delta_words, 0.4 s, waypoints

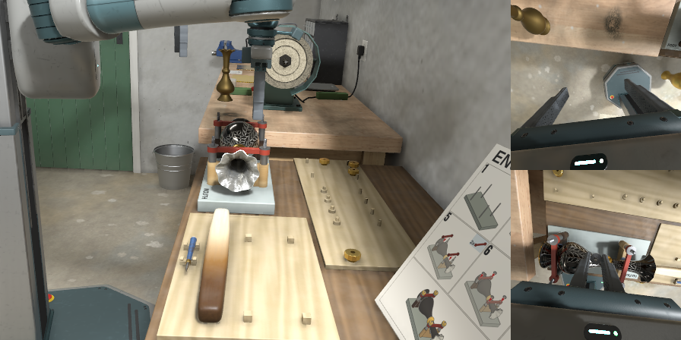R 20 255 1164, 0 100 0, 2 0 -100, 26. L -240 159 1628, 0 100 0, 27 0 -96, 128. Base. Camera 1237, 2 33 94, 100 -5 0

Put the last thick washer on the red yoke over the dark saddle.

R left 77 down 1 away 83 tipaway 0 close 3 L right 0 tipaway 0 B500500500
